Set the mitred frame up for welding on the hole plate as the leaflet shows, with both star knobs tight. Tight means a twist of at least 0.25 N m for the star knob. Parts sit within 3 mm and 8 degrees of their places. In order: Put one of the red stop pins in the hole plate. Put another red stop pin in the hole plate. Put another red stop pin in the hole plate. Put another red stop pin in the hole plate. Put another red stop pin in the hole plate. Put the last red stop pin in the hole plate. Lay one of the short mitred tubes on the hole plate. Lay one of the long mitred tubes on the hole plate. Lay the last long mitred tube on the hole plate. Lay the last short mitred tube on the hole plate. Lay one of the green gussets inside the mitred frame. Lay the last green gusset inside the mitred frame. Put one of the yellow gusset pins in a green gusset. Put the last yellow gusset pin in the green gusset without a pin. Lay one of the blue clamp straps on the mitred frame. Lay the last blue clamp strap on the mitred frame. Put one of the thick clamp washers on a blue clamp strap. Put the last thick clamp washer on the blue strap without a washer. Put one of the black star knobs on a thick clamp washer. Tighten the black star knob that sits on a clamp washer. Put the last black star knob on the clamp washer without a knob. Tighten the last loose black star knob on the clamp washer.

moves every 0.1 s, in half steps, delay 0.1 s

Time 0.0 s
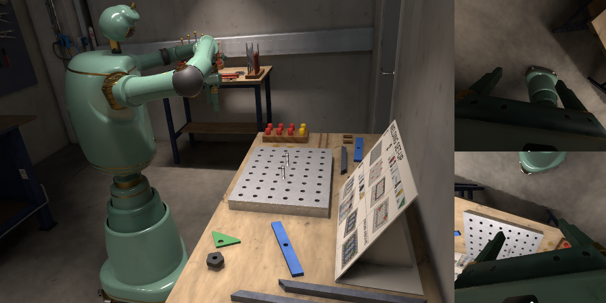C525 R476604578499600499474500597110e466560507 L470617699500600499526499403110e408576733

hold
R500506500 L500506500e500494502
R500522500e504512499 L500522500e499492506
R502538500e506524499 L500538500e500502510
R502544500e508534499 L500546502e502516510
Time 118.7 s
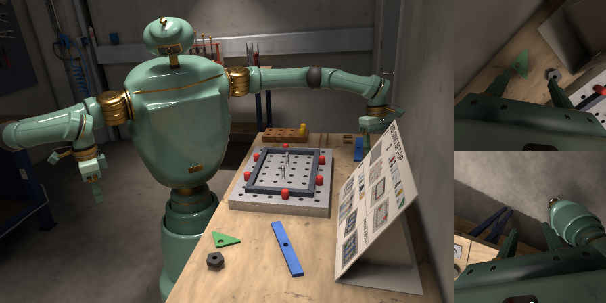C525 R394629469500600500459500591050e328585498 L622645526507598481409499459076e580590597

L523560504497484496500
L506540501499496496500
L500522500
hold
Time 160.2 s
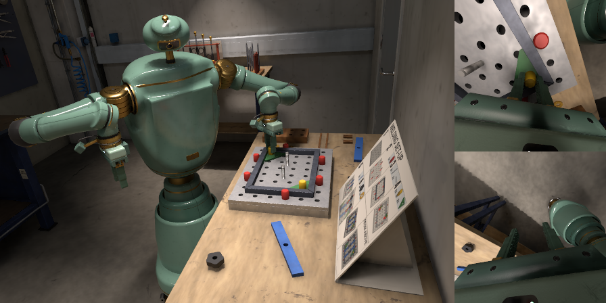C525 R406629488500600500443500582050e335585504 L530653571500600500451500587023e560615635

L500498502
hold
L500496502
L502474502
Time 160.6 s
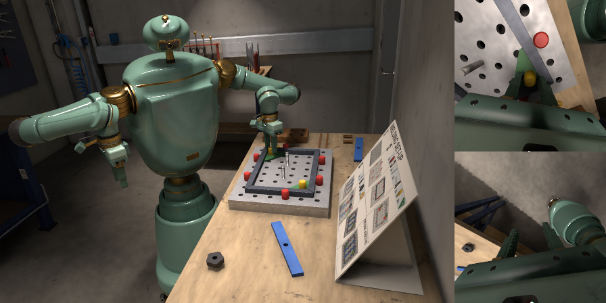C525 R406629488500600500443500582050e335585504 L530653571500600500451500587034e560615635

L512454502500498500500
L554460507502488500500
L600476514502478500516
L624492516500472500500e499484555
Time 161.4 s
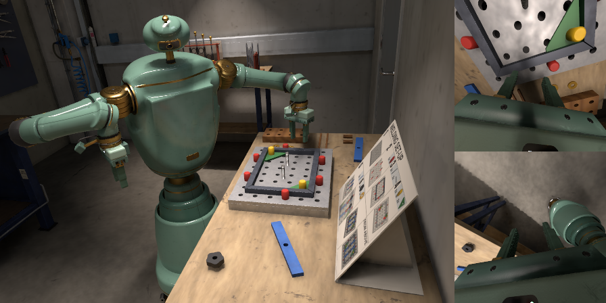C525 R406629488500600500443500582050e335585504 L566646576499600500429499570050e562605647

L631506517500472498500
L632506517500470498500
L632506517499470496500e503516459
L631508517499472496500
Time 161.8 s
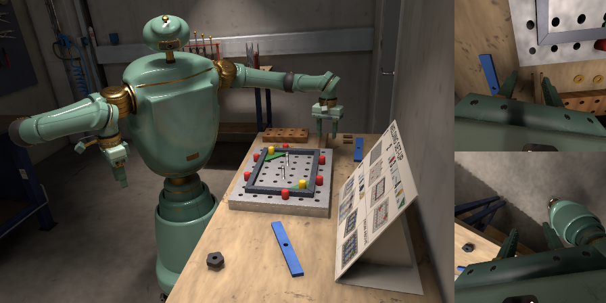C525 R406629488500600500443500582050e335585504 L591647579499600500417499555050e563605644

L624512514501472496500
L599518512501478496500
L570526509501484496500
L537524504
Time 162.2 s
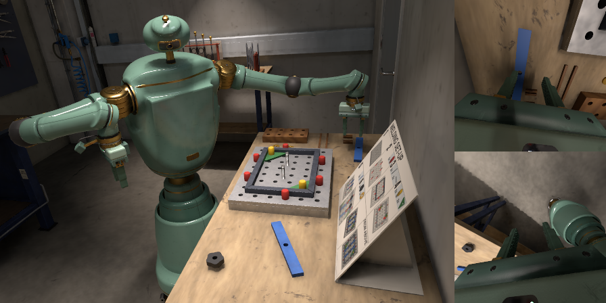C525 R406629488500600500443500582050e335585504 L616650583498600500408499538050e564607630

L512520500
L502512500
hold
hold
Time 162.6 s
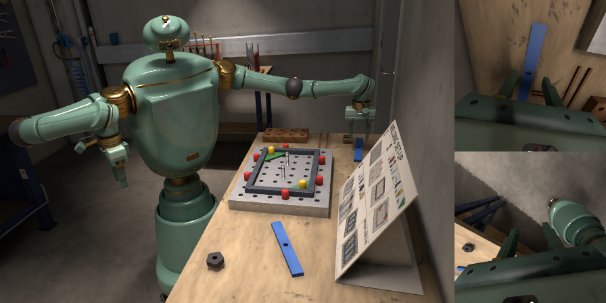C525 R406629488500600500443500582050e335585504 L621654584500600500406500535050e563607626

L500500500500498500500
hold
hold
L498498500
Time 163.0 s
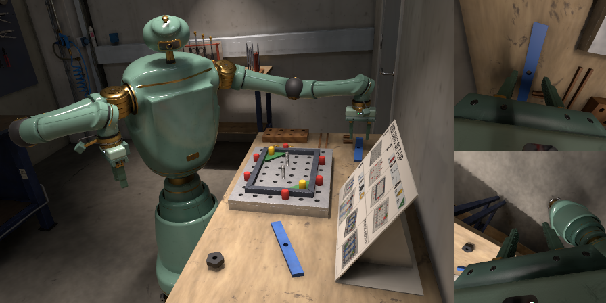C525 R406629488500600500443500582050e335585504 L621654584500600500406500534050e563607626

hold
hold
L504506510
L507518517500502500500
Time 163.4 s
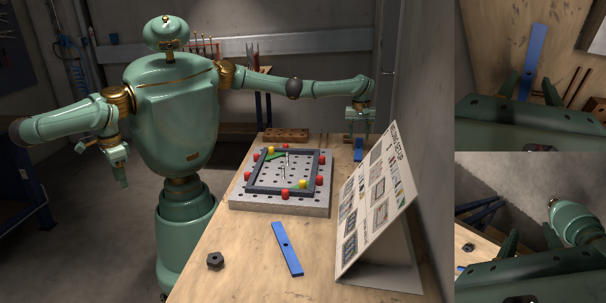C525 R406629488500600500443500582050e335585504 L621654584500600500406500534050e563607626

L507546515
L503568508
L500558502
L500534500
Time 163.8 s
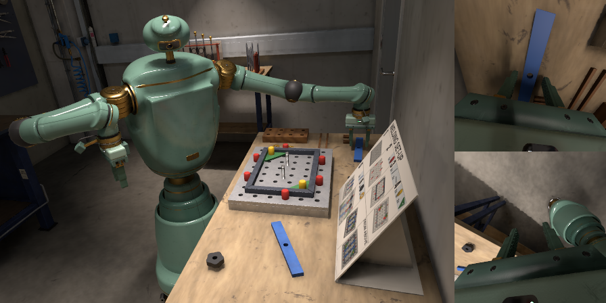C525 R406629488500600500443500582050e335585504 L622665586500600500406499535050e562610626

L500514500
hold
hold
L500498502500500500470
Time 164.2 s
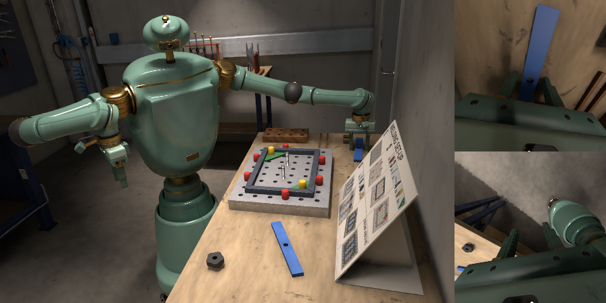C525 R406629488500600500443500582050e335585504 L622668586500600500406500535050e562612625

hold
hold
L498498500
hold
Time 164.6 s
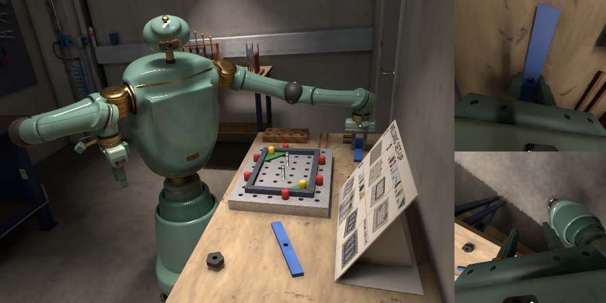C525 R406629488500600500443500582050e335585504 L622668586500600500406500535030e562612625

hold
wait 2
L496470499500502500500
L485442492500508500500
L454422477498524498500
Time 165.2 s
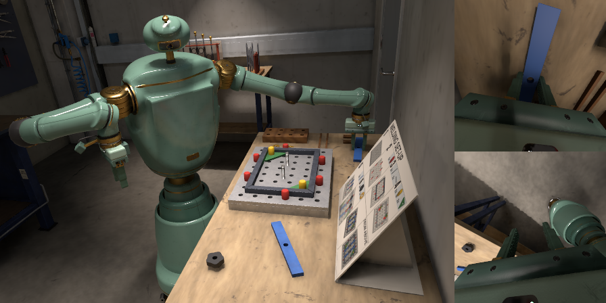C525 R406629488500600500443500582050e335585504 L622667586500600500407499536030e562612626

L421418464498542500500
L397430454500556502500
L384444446500562502500
L379456443500564502500
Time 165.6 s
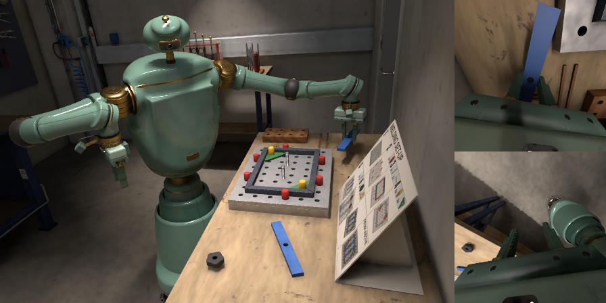C525 R406629488500600500443500582050e335585504 L607651579501600500420501560030e562610634

L379456443500564502500
L379456443498566502500
L379456443498566502500
L377456443500566500500
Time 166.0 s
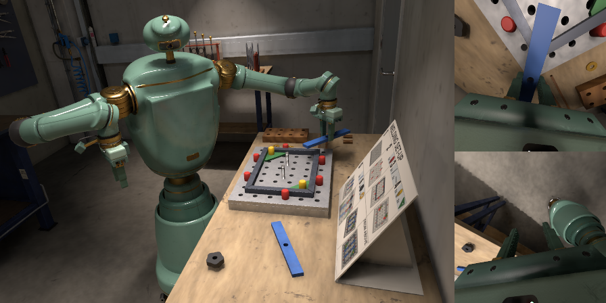C525 R406629488500600500443500582050e335585504 L582643567501600500457500590030e563608633

L377456443500564500500e505474444
L377464443500566502500e504470439
L384478446500562502500e499474433
L410510458498548500500e494498450
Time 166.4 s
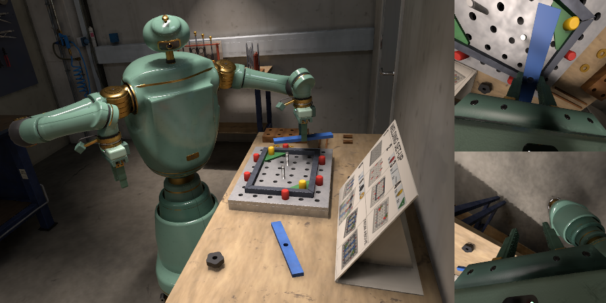C525 R406629488500600500443500582050e335585504 L556636555501600500504500600030e564604622

L445534475498530500500e489524471
L474536490e490530489
L491522497e494520499
L496508501500502500500e498508502
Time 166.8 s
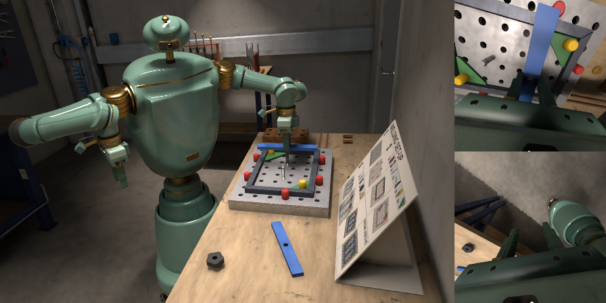C525 R406629488500600500443500582050e335585504 L543641548500600500528500596030e562607615

L498500500500502500500
hold
hold
hold
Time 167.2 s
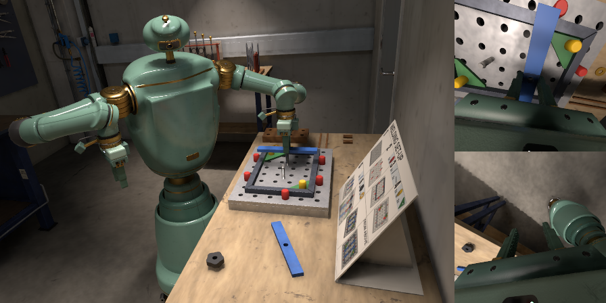C525 R406629488500600500443500582050e335585504 L543643548500600500529500596030e561608615

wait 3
L498500500
L498502500
L498506502
L500506502
L498506502
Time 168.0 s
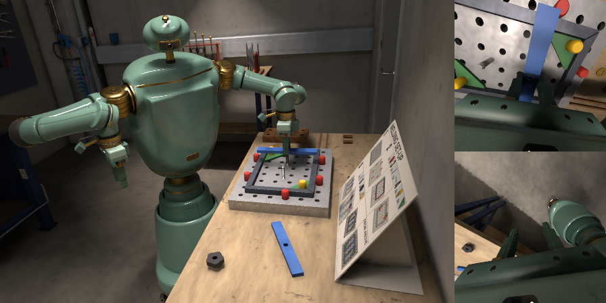C525 R406629488500600500443500582050e335585504 L543645548500600500529500596030e561610615

L498506500
L498506500
L500506500
L500506502
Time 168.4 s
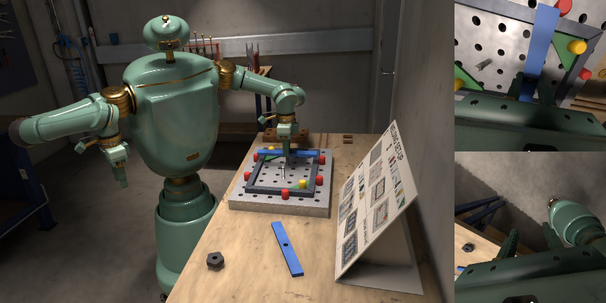C525 R406629488500600500443500582050e335585504 L543647548500600500529500596030e561611615

L498506502
L498506500
L498506500
L500508502
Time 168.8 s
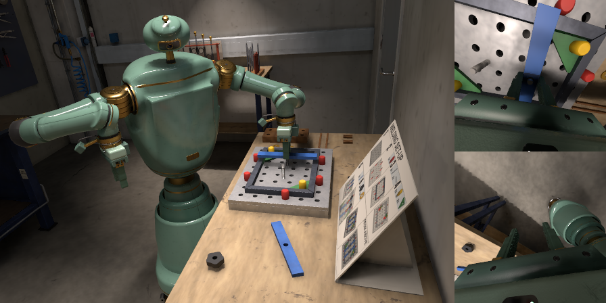C525 R406629488500600500443500582050e335585504 L543649548500600500529500596030e560613616

L500508502
L498506500
L498506500
L500504502
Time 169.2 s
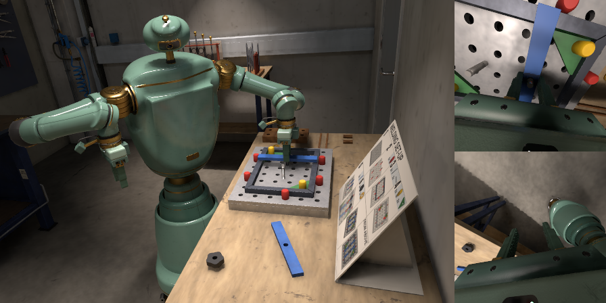C525 R406629488500600500443500582050e335585504 L543652548500600500529500596030e559614616

hold
hold
L498496500
hold
L498500500500500500515
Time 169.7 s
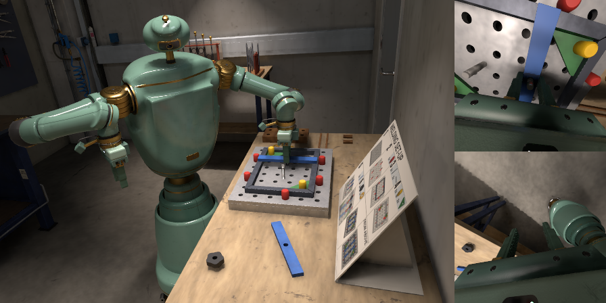C525 R406629488500600500443500582050e335585504 L543653548500600500529500596030e559615616

L498500502500500500510
hold
hold
L500482500
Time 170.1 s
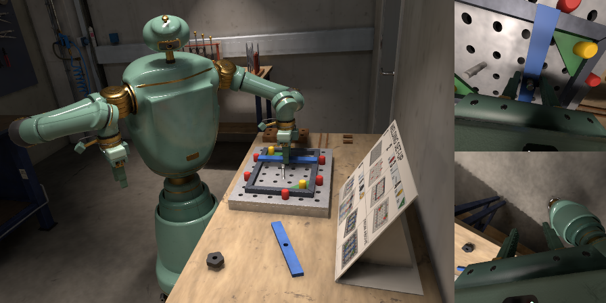C525 R406629488500600500443500582050e335585504 L543653548500600500529500596040e559615616

L500454500
L500430502
L500418502
L500428500500500500510
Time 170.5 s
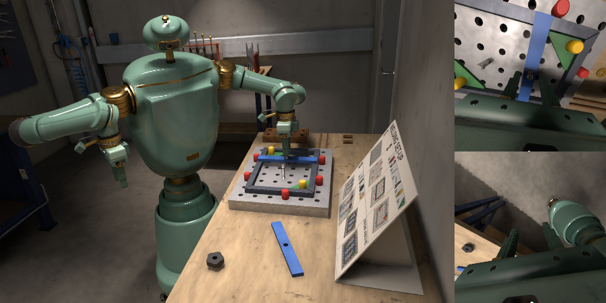C525 R406629488500600500443500582050e335585504 L543642548501600500529500596040e561609615

L500452500
L500476502
L500490502
hold
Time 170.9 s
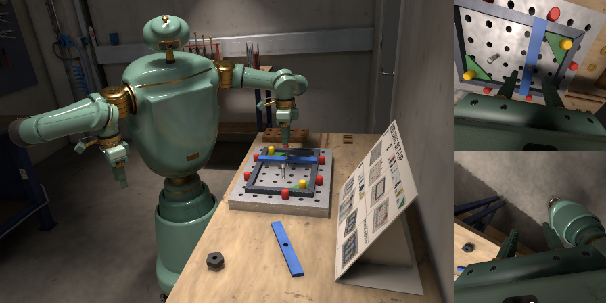C525 R406629488500600500443500582050e335585504 L543633548500600500529500596050e564600614

hold
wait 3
B501499500
B503495501
B507490501
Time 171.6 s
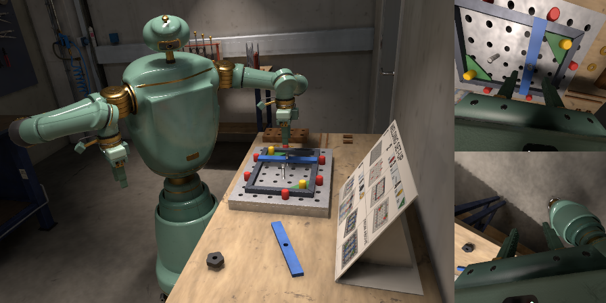C525 R406629488500600500443500582050e335585503 L543633548500600500529500596050e563600613

L498500498 B511485501
B515480502
B518476503
B521472503
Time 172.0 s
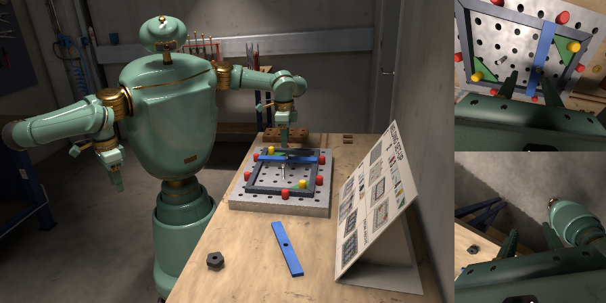C525 R404629481500600500443500582050e333585496 L541633541500600500528500596050e561600607

B523468503
B524466503
B526465504
B527465504
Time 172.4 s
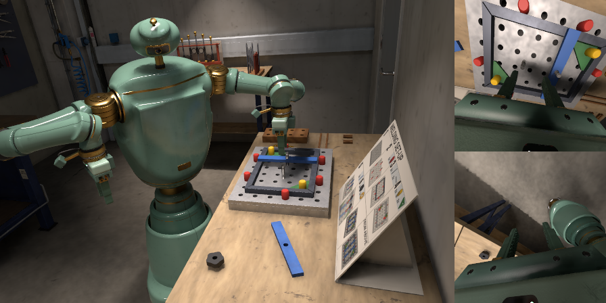C525 R400629465500600500442500581050e329585480 L536633527500600500527500596050e556600593

B526465503
B525465503
B524467504
B522471503
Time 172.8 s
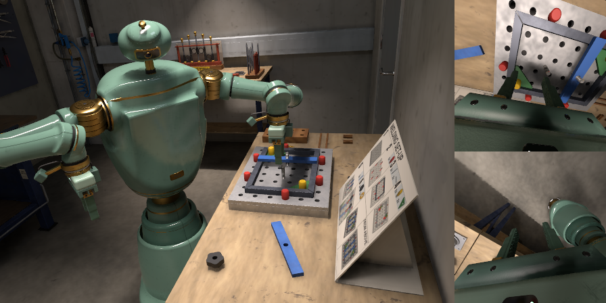C525 R395629447500600500441500581050e325585461 L531633510500600500526500596050e550600576

B519474502
B516477502
B513482502
B510487502
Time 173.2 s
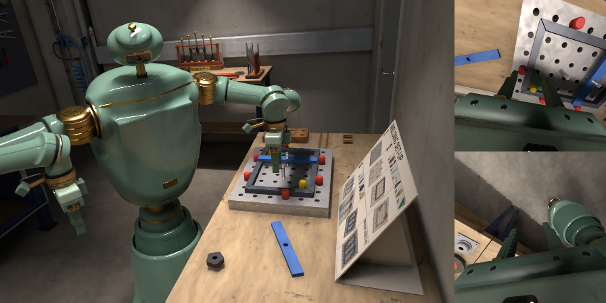C525 R392629432500600500440500580050e321585444 L527633496500600500526500597050e545600562

B506493501
hold
hold
hold
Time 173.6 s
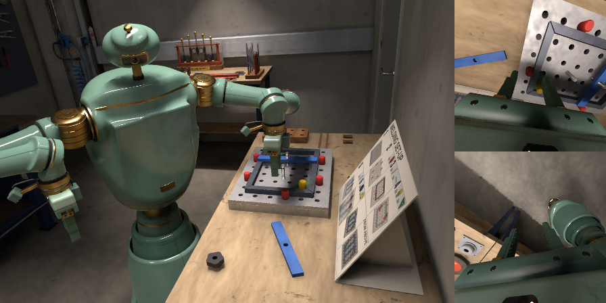C525 R392629428500600500440500580050e321585442 L526633494500600500525500597050e545600560

hold
L499504484500482500500
L499508468500462500500
L499514447500440500500
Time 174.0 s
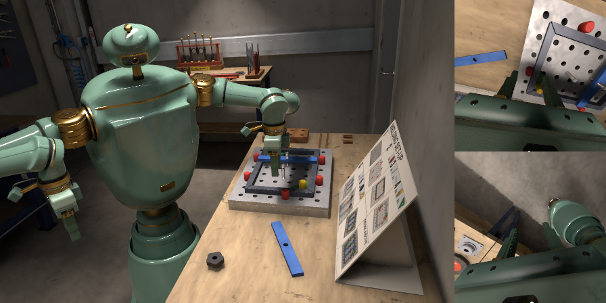C525 R391629428500600500440500580050e321585442 L526634492500600500520500598050e545600559

L499520431500424500500
L499522421498414498500
L499522419498412498500e474500431
L497522419498410498500e470500430
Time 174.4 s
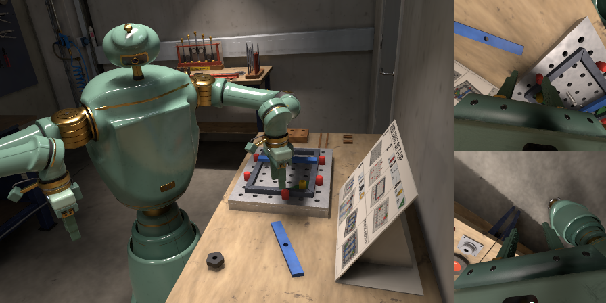C525 R392629428500600500440500580050e321585442 L526638479500600501468500595050e542598547

L497522419498408498500e466496431
L498522417498408498500
L498524417498410498500
L499524419498410498500
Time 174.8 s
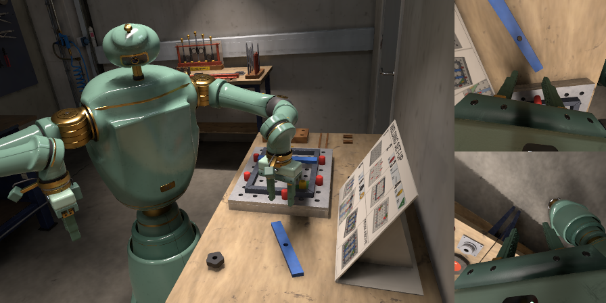C525 R392629428500600500440500580050e321585442 L526643461500600501416499554050e534597531

L497526423496416499500
L498532439496432499500
L499534460498454498500
L501528480498476498500
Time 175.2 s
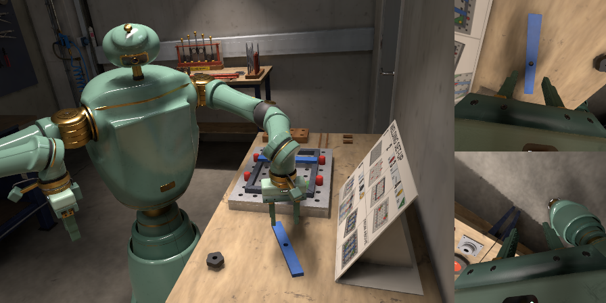C525 R391629428500600500440500580050e321585442 L526650444500600501400500493050e520597515

L501520492
L500510500
hold
hold
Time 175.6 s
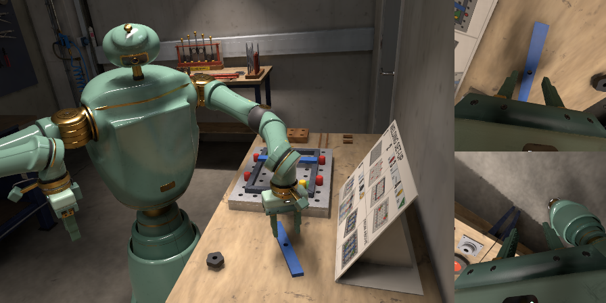C525 R392629428500600500440500580050e321585442 L526654443500600500401500486050e519598514

hold
hold
L498508511
L497520519
L499546516
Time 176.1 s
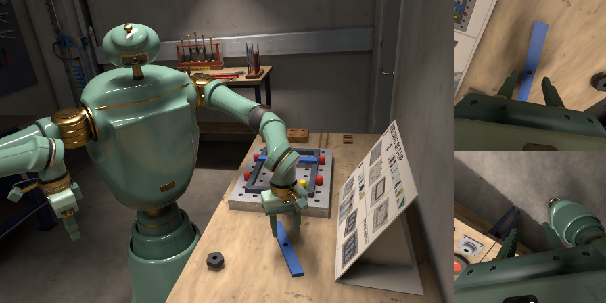C525 R391629428500600500440500580050e321585442 L525655443500600500401500486050e520598515

L499566506
L496558503500502502500
L498532500
L500512502
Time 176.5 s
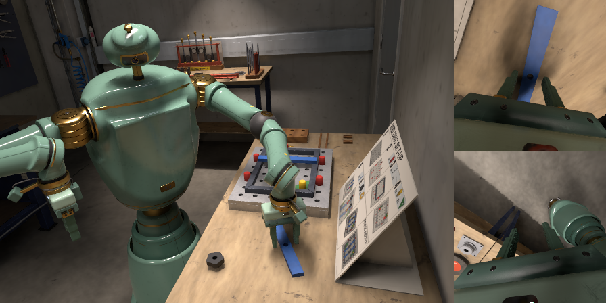C525 R391629428500600500440500580050e321585442 L525667445500600500401500487050e519605517

hold
hold
L500500500500500500470
hold
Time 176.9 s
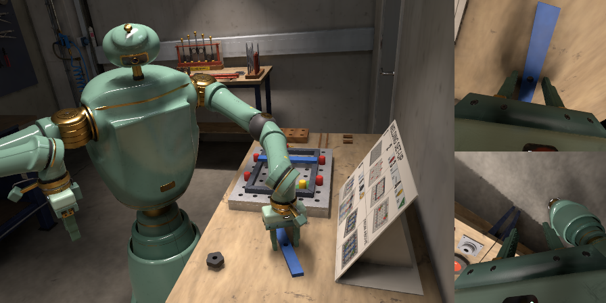C525 R391629428500600500440500580050e321585442 L525668445500600500401500487050e519606517

hold
L498498500
hold
hold
L499476506500498500500
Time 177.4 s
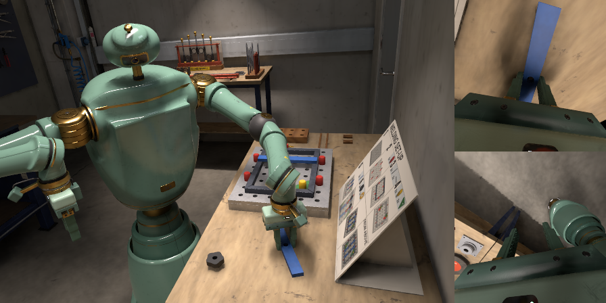C525 R392629428500600500440500580050e321585442 L525668445500600500401500487030e519606517

L501452516500494500500
L508432545498480500500
L511426577498468500500
L515432603500458500500
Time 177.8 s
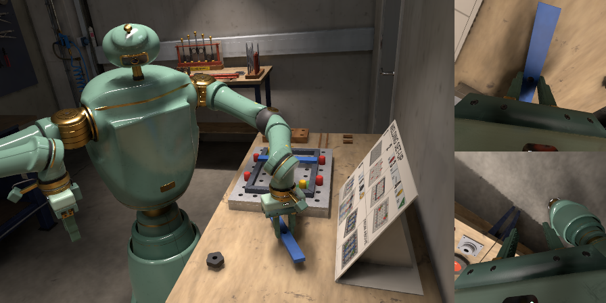C525 R391629428500600500440500580050e321585442 L526659452500600499403500477030e525603522

L513444613502454502500
L513454617502452502500
L514458619502452502500
L516462623502452502500
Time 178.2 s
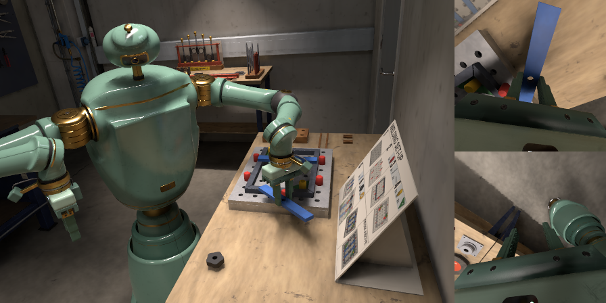C525 R392629428500600500440500580050e321585442 L529647479500600499419500442030e543594550

L516462623500450500500
L514464621500450500500
L514466619502450502500
L514472619502452502500
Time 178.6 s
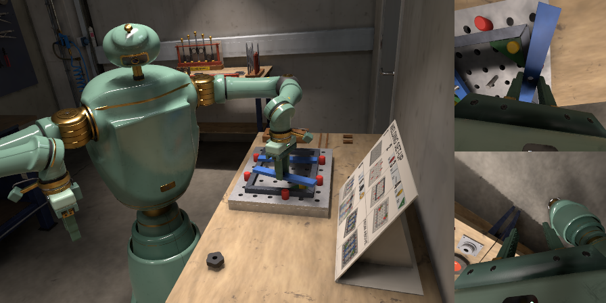C525 R392629428500600500440500580050e321585442 L532641501500600499441499419030e547589569

L513480615500454500500
L511498589500462500500
L506514558502474502500
L503520528
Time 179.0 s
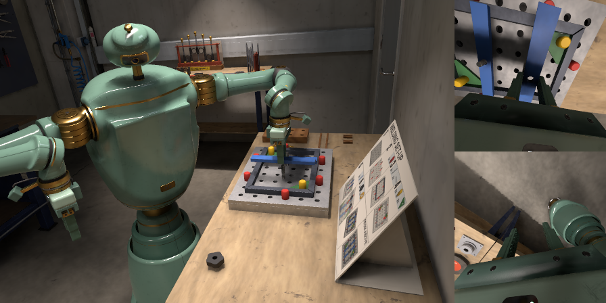C525 R392629429500600500440500580050e321585442 L535641523500600500470500405030e545586595

L502514510
L501504504
hold
L498496500
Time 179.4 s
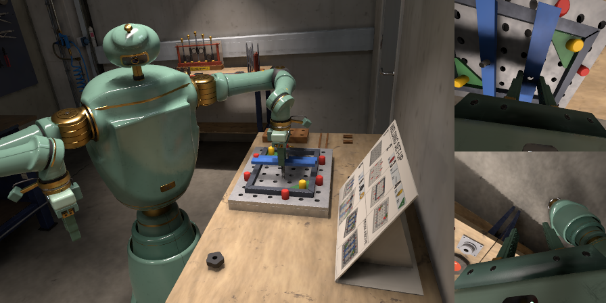C525 R392629428500600500440500580050e321585442 L535643525500600500471500404030e544587596

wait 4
L500496500
L502500498
L500502498
L500504500
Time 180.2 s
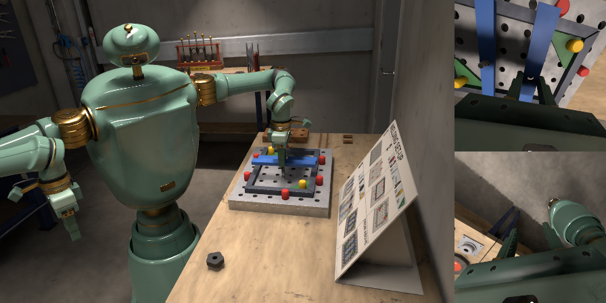C525 R392629428500600500440500580050e321585442 L535644524500600500471500404030e544587596

L498506500
L498508500
L498506500
L500506500
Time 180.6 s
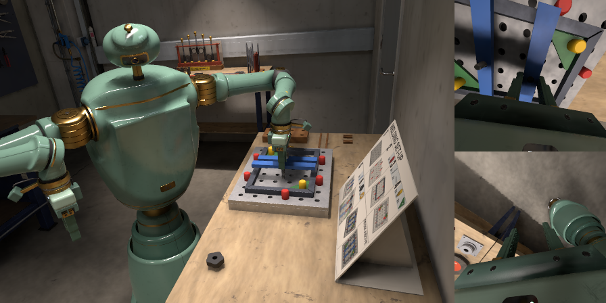C525 R392629428500600500440500580050e321585442 L535647524500600500471500404030e544588595

L500506502
L498506502
L498506500
L498508500
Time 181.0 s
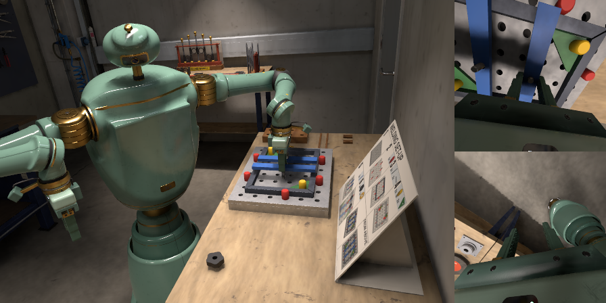C525 R392629428500600500440500580050e321585442 L535649524500600500471500404030e544588595

L498508500
L498506502
L500506502
L500506500
